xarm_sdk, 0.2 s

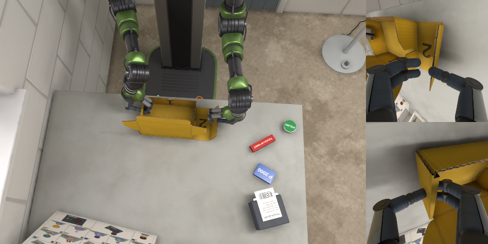R 490 -112 38, 33 32 -89, -5 95 32, 3, tips 0 -9 124, 12 11 129, -12 12 130. L 514 196 67, 4 -58 -82, 5 82 -57, 13, tips 0 11 124, 12 -19 131, -12 -19 131. Base. Camera 969 109 1435, -30 -3 -95, -8 100 -1
right.set_servo_cartesian([490.1, -111.5, 38.3, 160.4, 19.2, 176.5])
right.set_gripper_position(22)
right.move_thumb(0.0, -8.5, 123.7)
right.move_index(11.5, 11.5, 129.3)
right.move_middle(-11.5, 12.1, 130.4)
left.set_servo_cartesian([514.3, 195.6, 66.8, -144.9, 3.5, 179.0])
left.set_gripper_position(87)
left.move_thumb(0.0, 11.1, 124.1)
left.move_index(11.5, -19.0, 130.7)
left.move_middle(-11.5, -18.8, 130.6)
base.move(0.0, 0.0, 0.0)

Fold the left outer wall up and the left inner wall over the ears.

right.set_servo_cartesian([489.8, -109.2, 31.1, 160.1, 19.0, 176.6])
right.set_gripper_position(0)
right.move_thumb(0.0, 4.2, 117.3)
right.move_index(11.5, -2.0, 121.7)
right.move_middle(-11.5, -3.2, 121.7)
left.set_servo_cartesian([507.4, 197.6, 57.0, -146.7, 6.7, 179.4])
left.set_gripper_position(96)
left.move_thumb(0.0, 15.3, 129.5)
left.move_index(11.5, -16.2, 130.7)
left.move_middle(-11.5, -16.6, 130.6)
base.move(0.0, 0.3, 0.0)
